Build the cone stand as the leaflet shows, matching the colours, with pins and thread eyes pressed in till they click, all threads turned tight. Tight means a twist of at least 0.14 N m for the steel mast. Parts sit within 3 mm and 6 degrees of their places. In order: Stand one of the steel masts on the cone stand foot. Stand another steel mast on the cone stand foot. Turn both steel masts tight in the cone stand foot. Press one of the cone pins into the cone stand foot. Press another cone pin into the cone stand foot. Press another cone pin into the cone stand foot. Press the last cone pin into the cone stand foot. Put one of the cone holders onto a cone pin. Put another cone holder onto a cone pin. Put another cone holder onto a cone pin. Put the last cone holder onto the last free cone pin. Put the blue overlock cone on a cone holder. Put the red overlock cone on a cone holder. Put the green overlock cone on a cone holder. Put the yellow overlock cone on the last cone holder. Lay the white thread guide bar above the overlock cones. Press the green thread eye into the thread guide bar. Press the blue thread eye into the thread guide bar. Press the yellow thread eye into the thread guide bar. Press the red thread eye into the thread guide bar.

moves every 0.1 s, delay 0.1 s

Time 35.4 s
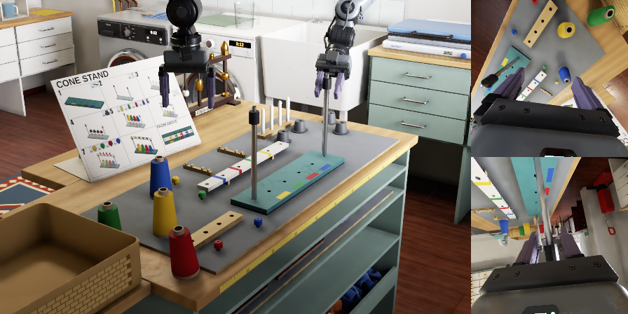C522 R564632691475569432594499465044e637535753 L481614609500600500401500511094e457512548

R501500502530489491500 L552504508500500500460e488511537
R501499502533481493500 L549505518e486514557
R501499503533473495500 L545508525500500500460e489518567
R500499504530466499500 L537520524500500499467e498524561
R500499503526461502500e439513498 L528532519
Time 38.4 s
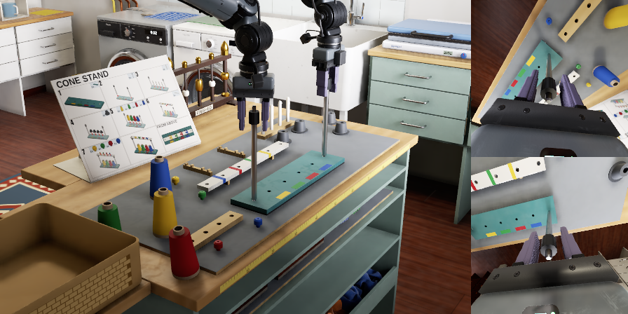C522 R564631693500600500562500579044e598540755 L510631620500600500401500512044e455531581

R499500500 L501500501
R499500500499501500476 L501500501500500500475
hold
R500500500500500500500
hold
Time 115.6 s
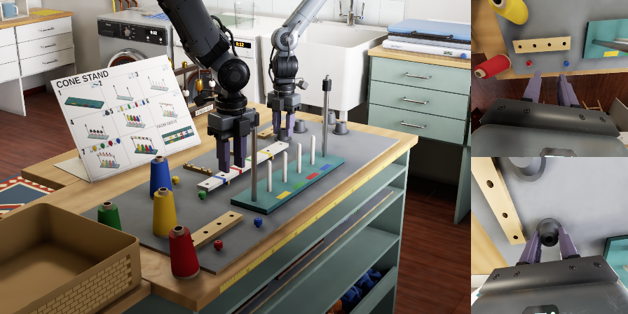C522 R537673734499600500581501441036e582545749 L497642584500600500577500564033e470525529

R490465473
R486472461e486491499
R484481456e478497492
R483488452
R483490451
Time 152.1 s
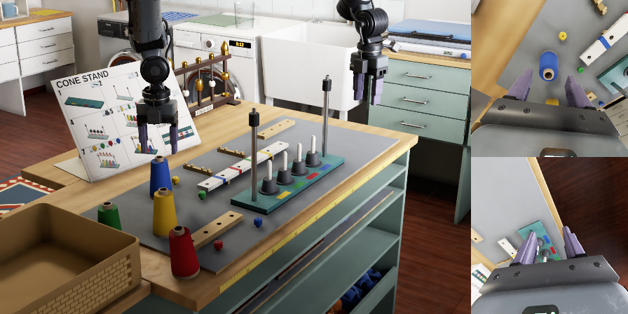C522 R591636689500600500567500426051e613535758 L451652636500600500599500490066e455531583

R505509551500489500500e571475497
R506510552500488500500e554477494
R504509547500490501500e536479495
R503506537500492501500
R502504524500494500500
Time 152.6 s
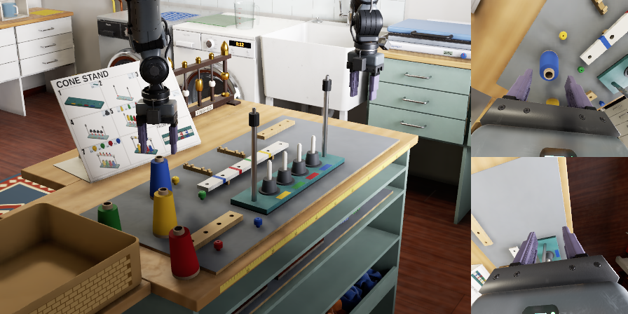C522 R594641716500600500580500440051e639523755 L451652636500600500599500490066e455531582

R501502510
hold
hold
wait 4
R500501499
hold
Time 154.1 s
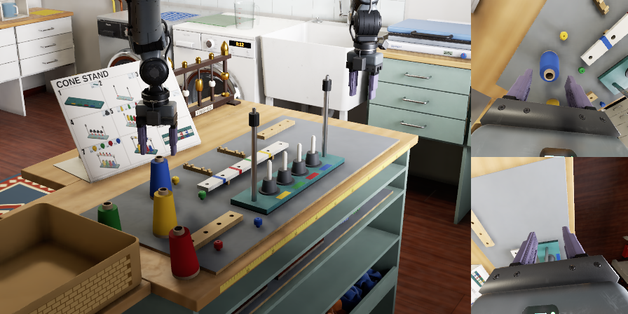C522 R594641717500600500581500441051e640523755 L451655636500600500599500490066e456534584

L500524499
L500520500
L499513501
hold
L500501499
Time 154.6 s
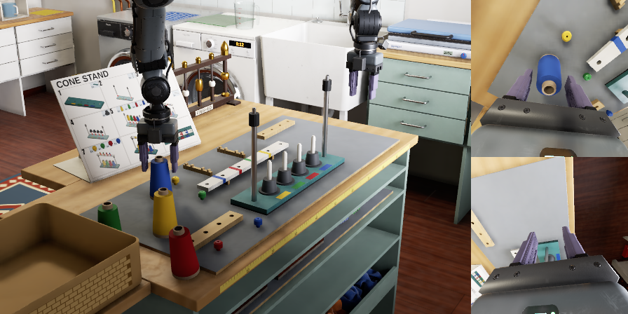C522 R594641717500600500581500441051e640523755 L451665636500600500599500490066e459540587

L500500500501500500476
L500500500
L500500500500500500500
hold
hold
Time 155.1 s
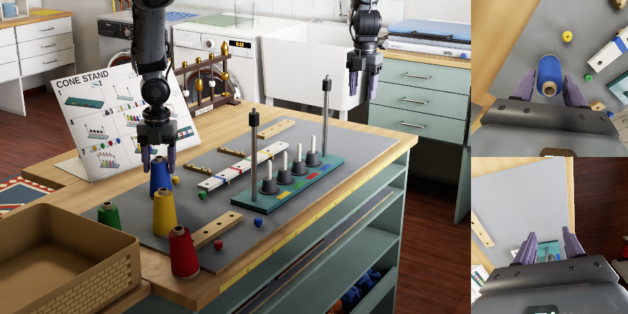C522 R594641717500600500581500441051e640523755 L451665636500600500599500489046e459540587

hold
hold
L500500500500500500495
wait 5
L501488500
L504475502
L513466506
L525465511
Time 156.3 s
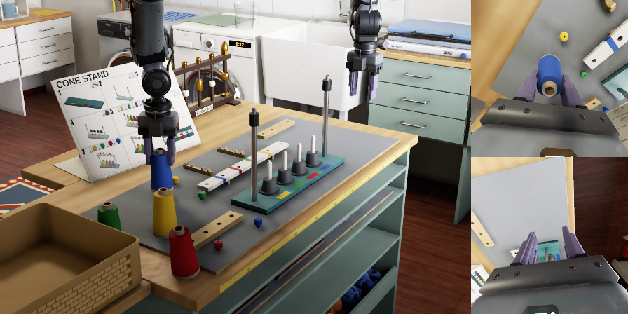C522 R594641717500600500581500441051e640523755 L454656637500600500599500490046e456534584

L536472515
L542481518
L546488519
L546491520
L547492520
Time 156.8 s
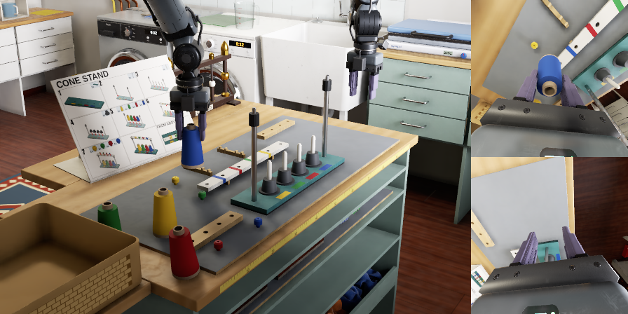C522 R594641717500600500581500441051e640523755 L479645648500600500599500490046e457533590

L547492520
L546491520
L546491520
L547492520e514506535
L547492520
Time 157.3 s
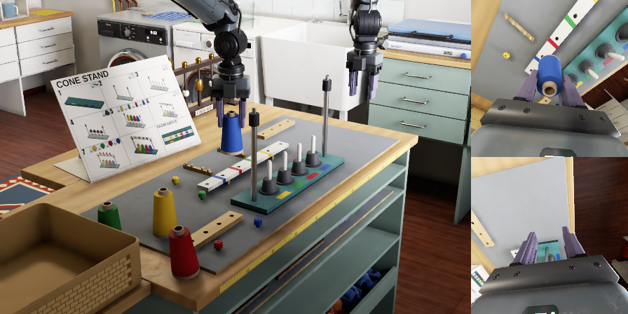C522 R594641717500600500581500441051e640522755 L502641658500600500599500490046e462537606

L546491519
L547491519
L547492520
L546492520e526495542
L546491520e528490543
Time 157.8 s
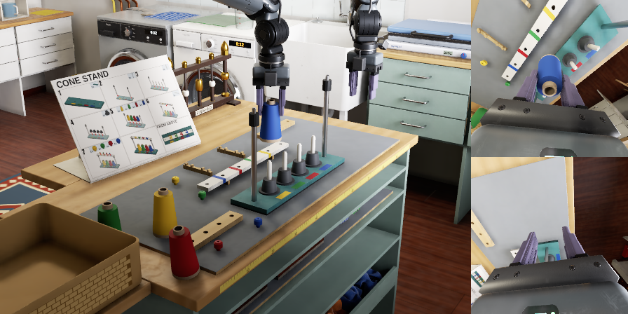C522 R594641717500600500581500441051e640522755 L531636669500600500599500489046e475539627

L546491520e532488542
L546494519e535492537
L543498518
L534504513
L521509509
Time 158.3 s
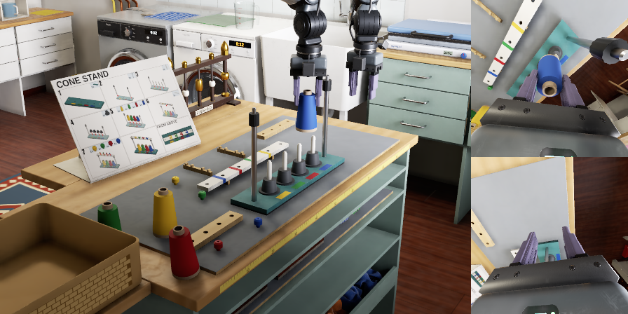C522 R594641717500600500581500441051e640522755 L552635678500600500599500489046e493538644

L509507505
hold
hold
hold
hold
L500500500
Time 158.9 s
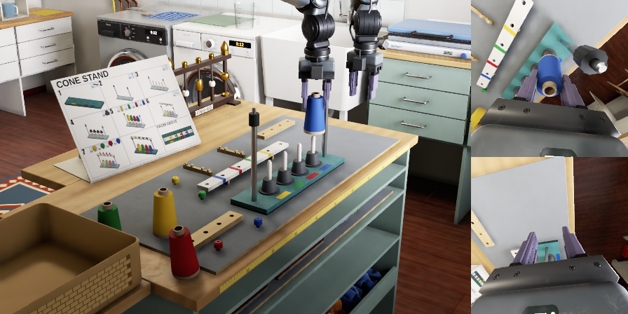C522 R594641717500600500581500441051e640522755 L554637679500600500599500490046e496539645

L499503500
L498507500
L498511500
L499513500
L500518500
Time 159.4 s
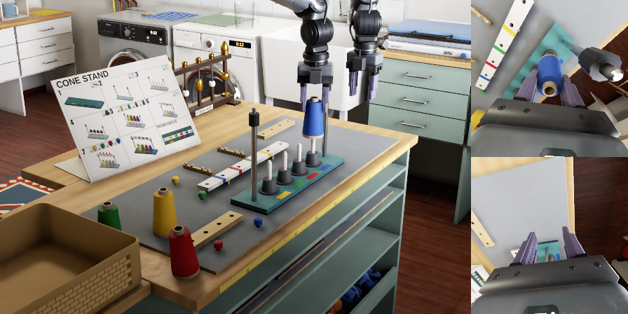C522 R594641717500600500581500441051e640522755 L553642679500600500599500489046e497541645

L499525500e505519493
L500529500e507525489
L500531500e509527487
L500528500e509524488
L500522499e507518491
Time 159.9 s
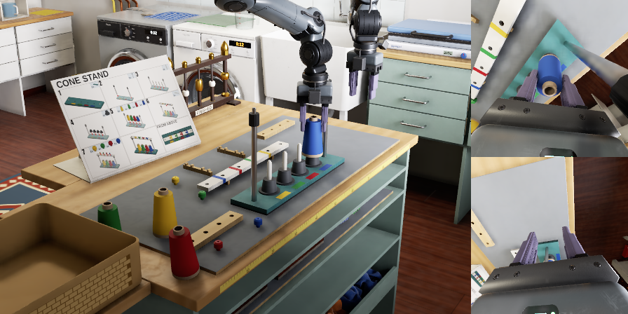C522 R594641717500600500581500441051e640522755 L553657679500600500599500489046e501554639

L500513500500500500515e504511494
L499505501e502505497
hold
L500500500
hold
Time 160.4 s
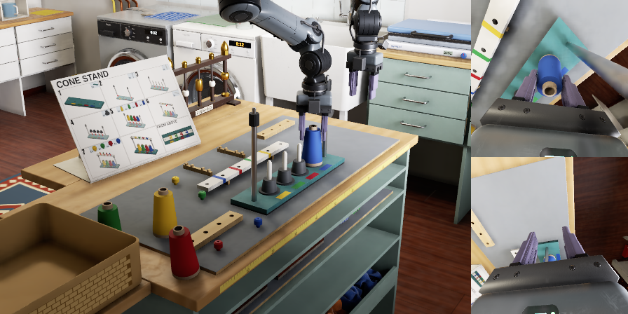C522 R594641717500600500581500441051e640522755 L553660679500600500599500489061e502557638

hold
hold
L500500500
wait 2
L499487499
L495473497500500499505
L484468489
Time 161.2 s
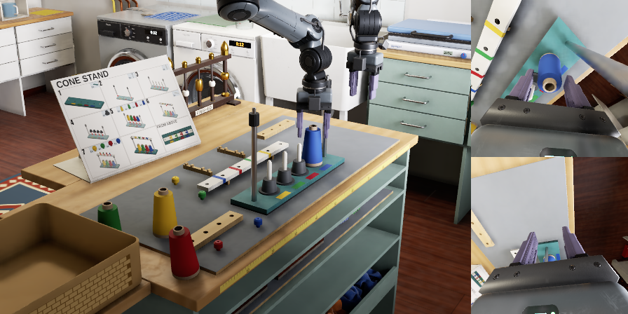C522 R594641717500600500581500441051e640522755 L553654678500600500599500489061e499554638

L472471479
L463481472501500500500
L459493469502500499500
L457500468
L457502467500500499500
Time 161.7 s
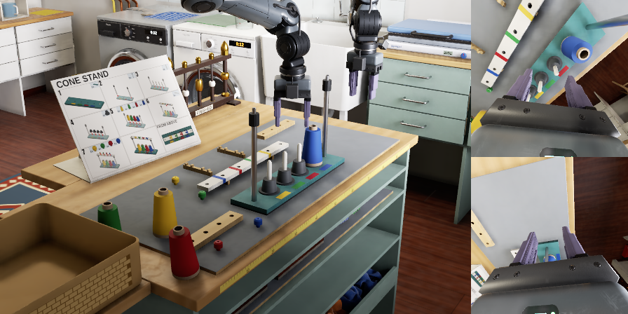C522 R594641717500600500581500441051e640522755 L530646662502600502599499489066e477548622

L457503467501500499500
L456504467
L456503468501500499500
L457502468501500499500
L457503467501500499500
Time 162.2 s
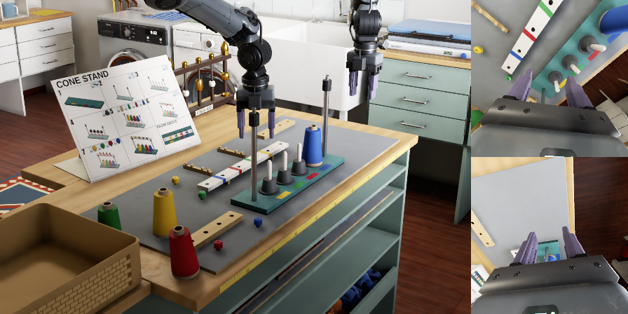C522 R594641717500600500581500441051e640522755 L506647644503600504599497489066e461541596

L457503468501500499500
L459503465501500499500
L462502463502500499500
L468503458e497483451
L473503454501500500500e501484452
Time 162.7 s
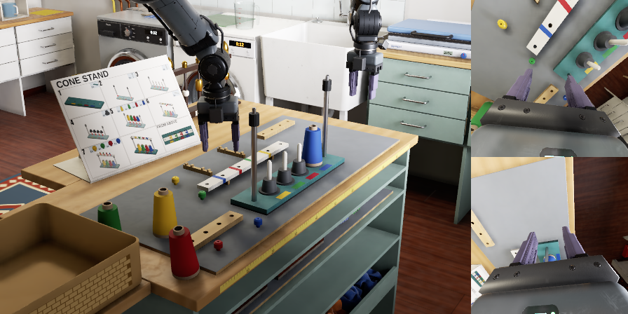C522 R594641717500600500581500441051e640522755 L487649626505600507599496489066e456533569

L480503451501500499500e506487450
L486503448501499499500e512490445
L490503448502499499500e518492444
L491503447
L492502447501500499500
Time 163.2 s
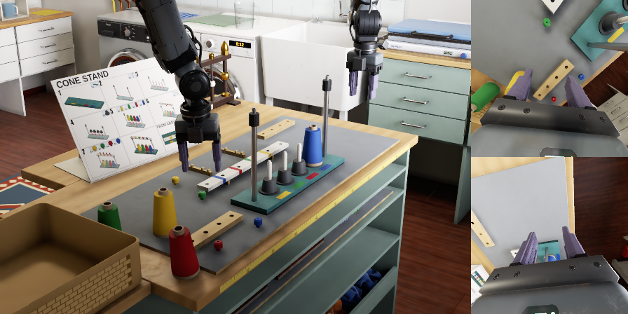C522 R594641717500600500581500441051e640522755 L479650597506599509599494490066e463527540

L492502448e524488456
L492503446501500499500
L492503446
L491502447501500500500
L491502447502500499500
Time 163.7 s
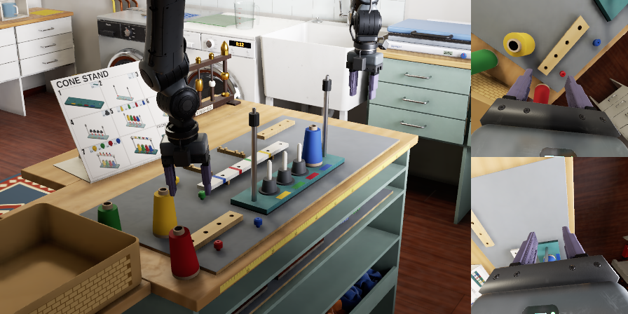C522 R594641717500600500581500441051e640523755 L474651568508599511599493489066e476519520

L491503447
L492503450
L493502459501500500500
L495501469
L497501484
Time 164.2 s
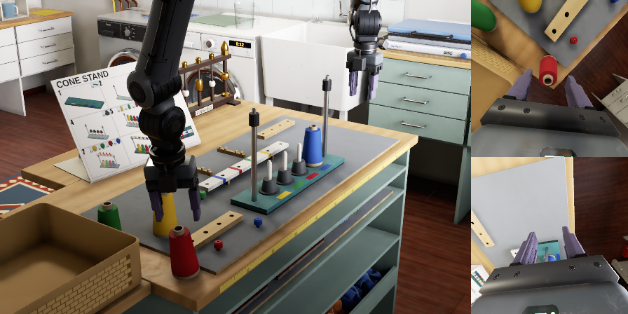C522 R594641717500600500581500441051e640523755 L470653544509599513599492489066e483514512

hold
hold
hold
L501507501
L502515502
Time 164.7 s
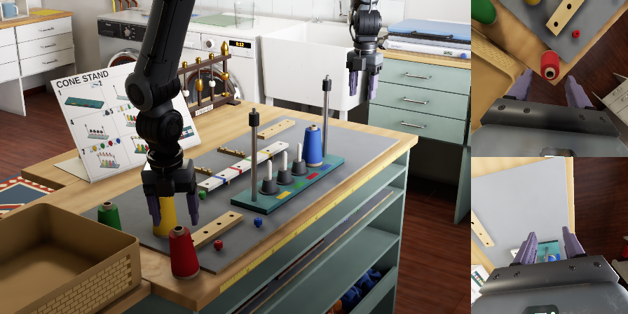C522 R594641717500600500581500441051e640523755 L470655543509599513599492489066e483515513

L503522504500500499500
L503525504
L502522504
L502516503
L501508501
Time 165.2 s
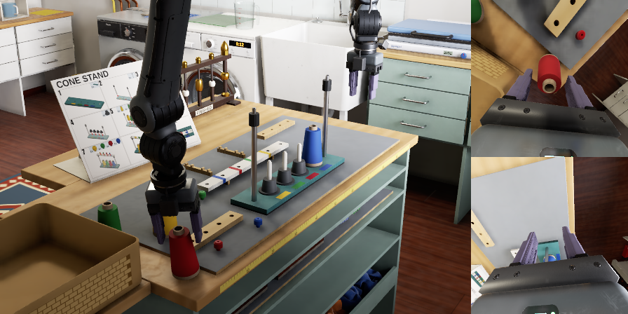C522 R594641717500600500581500441051e640523755 L471665545510599513599492489066e477524520

hold
hold
L500500500500500500476
hold
hold
hold
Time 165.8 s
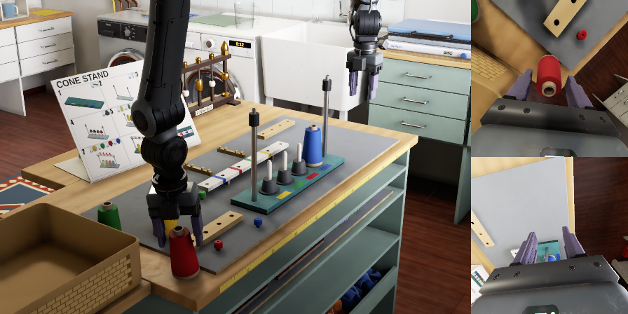C522 R594641717500600500581500441051e640523755 L471666544510599513599492489047e477524520

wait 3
L500500500500500500495
hold
hold
L501486502
L504473504
L512465511
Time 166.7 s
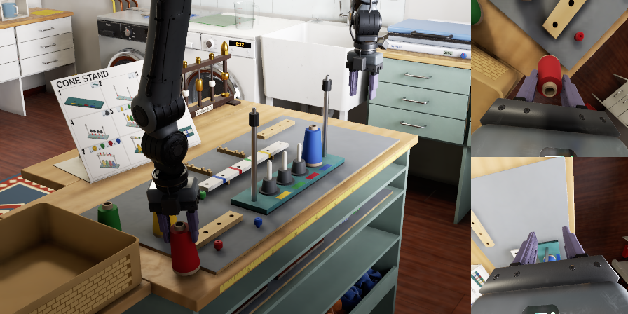C522 R594641717500600500581500441051e640523755 L472660545510599513599492489046e479520517

L523465522499500500500
L532474530498501501500
L536484535
L539490537499500500500
L538492537499499501500
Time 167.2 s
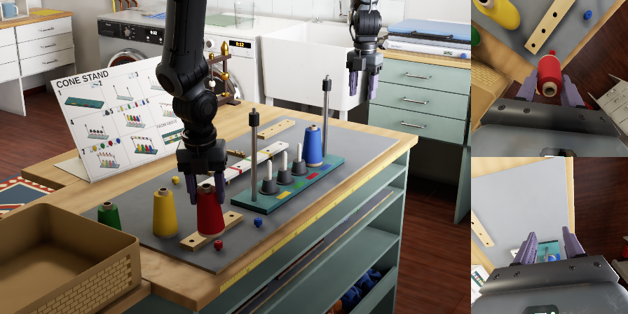C522 R594641717500600500581500441051e640523755 L489648561508599510599493489046e483515513

L539492537499500501500
L540493537
L539493537499500500500
L538492537499500501500e480526530
L537492538499500501500
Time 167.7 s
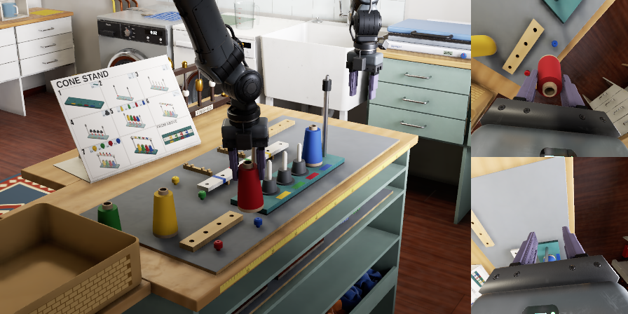C522 R594641717500600500581500441051e640522755 L513643584506599508599495489046e475526523

L534492541499500501500
L531493544498500500500
L526493546498500500500
L521493549498500501500e486538585
L517493550e494531590
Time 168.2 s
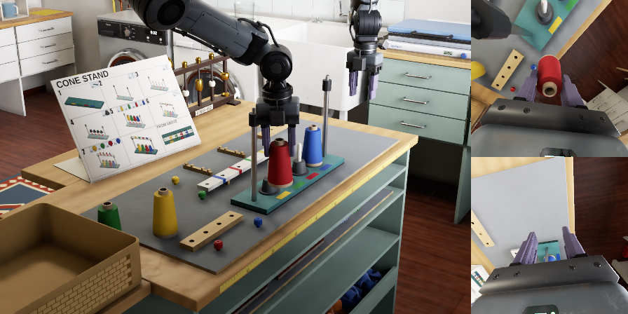C522 R594641717500600500581500441051e640522755 L528639609505600505599496489046e464547558

L514493552498499501500e501522588
L514492551498499501500e504506590
L514492552498500501500e506488592
L513493552e510475587
L513493551499500501500e516471577
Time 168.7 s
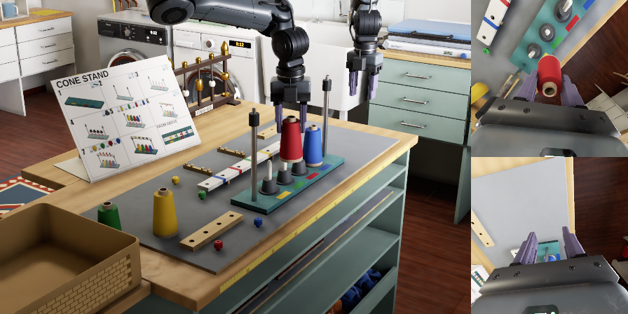C522 R594641717500600500581500441051e640523755 L536635638503600502599498489046e467547607

L513492551499500501500e521472565
L514494552499500501500e524477554
L513497550499500501500e526487542
L510504538
L506510524499500500500
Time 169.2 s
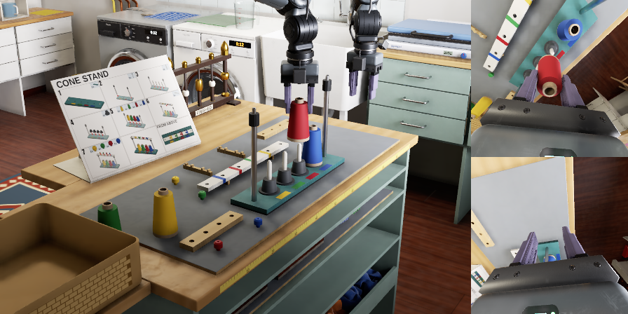C522 R594641717500600500581500441051e640522755 L542634661501600500599499489046e480537633

L503508511500500500500
L502503503
hold
hold
L499504500
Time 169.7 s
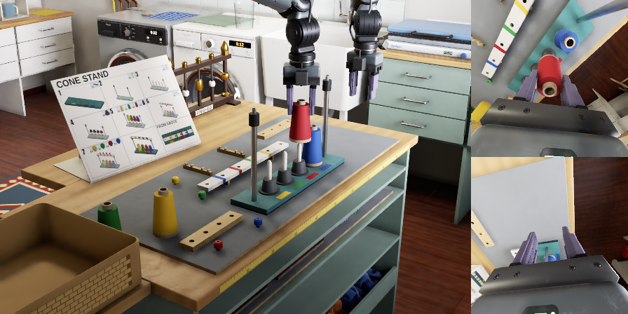C522 R594641717500600500581500441051e640522755 L543636664501600500599499489046e482539634

L498510501499500500500
L498513501
L500515501
L501521500500500499500
L500527500
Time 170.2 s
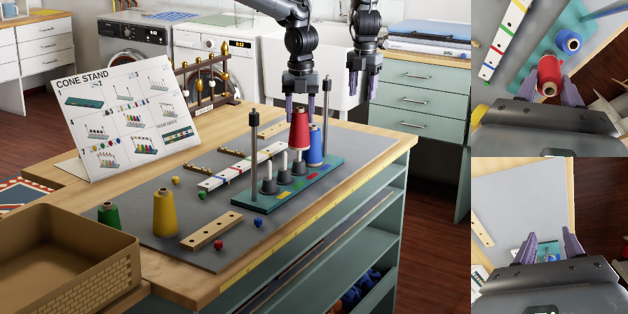C522 R594641717500600500581500441051e640522755 L542646664501600499599499489046e483543634

L499531500
L500530500
L500525500
L500518500500500500515
L500509500
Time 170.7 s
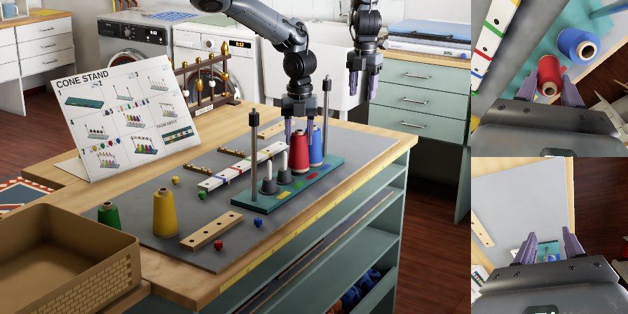C522 R594641717500600500581500441051e640522755 L542659664501600499599499490046e488550632

hold
hold
L500500500
hold
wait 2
L499487499
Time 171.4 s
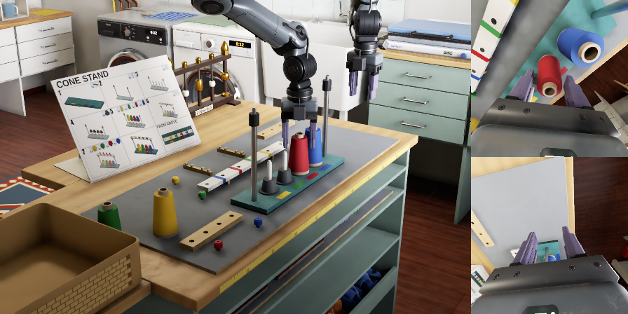C522 R594641717500600500581500441051e640522755 L542660664501600499599498489061e488551632

L495473497500500500505
L483467491
L470470483
L461480476
L456492473
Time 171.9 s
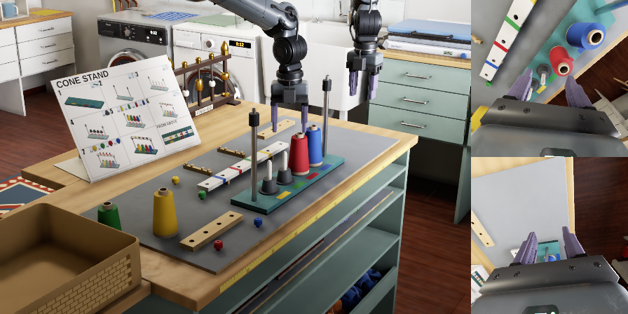C522 R594641717500600500581500441051e640522755 L531645657501600499599499489066e474541625

L454499471
L453501472
L453502472500500501500e476483461
L453502472e479482460
L454501472e482489452
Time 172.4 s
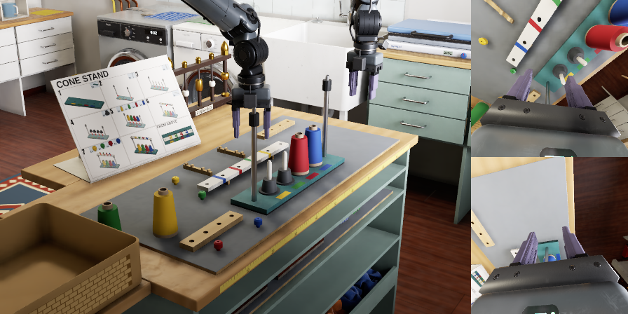C522 R594641717500600500581500441051e640522755 L505646642501600499599499489066e459532603

L454502471e486494447
L454502470e490493449
L455502470e495495448
L456502468e498494451
L459502465e499488457
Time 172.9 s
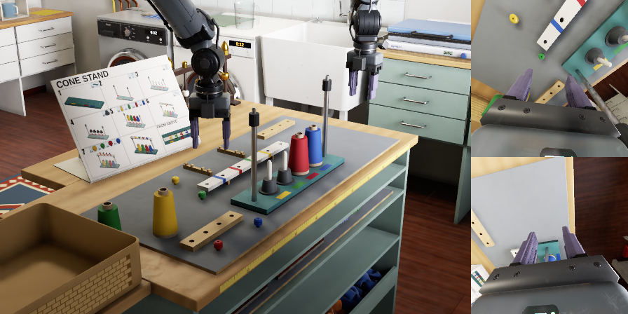C522 R594641717500600500581500441051e640522755 L480646625501600499599499489066e455528574

L460501464e503492456
L461501462e507496454
L462502460e507492460
L463502461
L463502461
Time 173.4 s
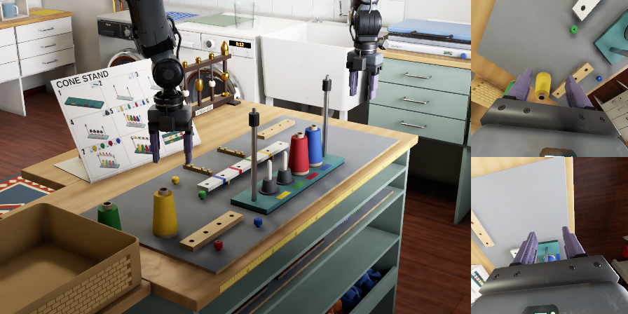C522 R594641717500600500581500441051e640522755 L456647602501600499599499489066e457524553

L463501461
L463501460501500501500e510497474
L463502461e509499479
L464504460e506500487
L465506463
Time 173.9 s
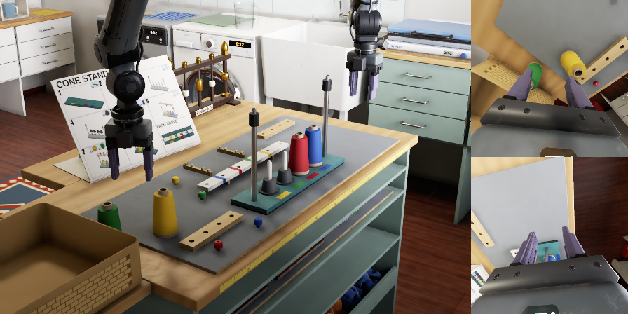C522 R594641717500600500581500441051e640522755 L435649581500600500599500489066e462522541

L474511472
L484514483
L492510493
hold
L500500500
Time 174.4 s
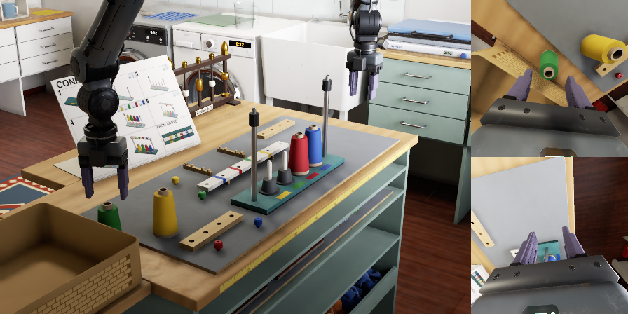C522 R594641717500600500581500441051e640522755 L429653574500600500599500489066e462524542

hold
hold
hold
L500508500
L500516500
L500523501
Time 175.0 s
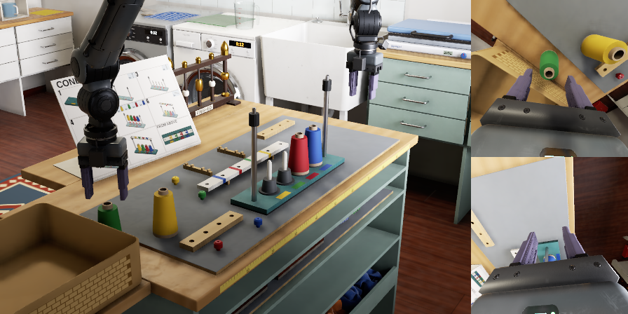C522 R594641717500600500581500441051e640522755 L429656574500600500599500489066e461527544

L499526501
L500523501
L500517501
L499508500
hold
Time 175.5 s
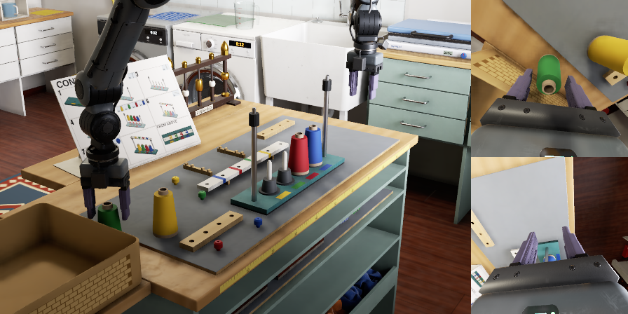C522 R594641717500600500581500441051e640522755 L429667574500600500599500489066e461534550

hold
L500500500499499500476
hold
L500500500500500500500
hold
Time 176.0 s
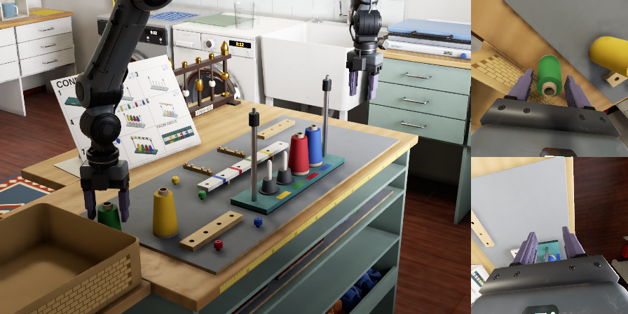C522 R594641717500600500581500441051e640522755 L429667574500600500600500490049e461534550

hold
hold
hold
L500500500500500500494
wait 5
L501486502
L502473506
L506465516
